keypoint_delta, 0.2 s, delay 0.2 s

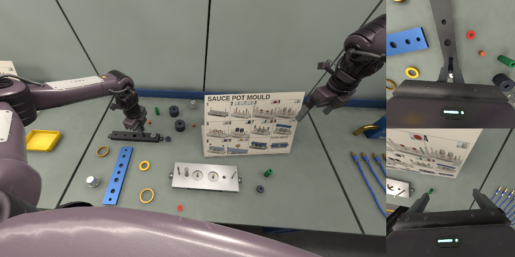R 438 449 385, 0 100 0, 96 0 28, 110. L -253 645 452, 0 100 0, 32 0 95, 11. Base. Camera 1582, 0 81 58, 100 0 0

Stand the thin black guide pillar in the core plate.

R500500500 L509468495497500489504500511 B500500500
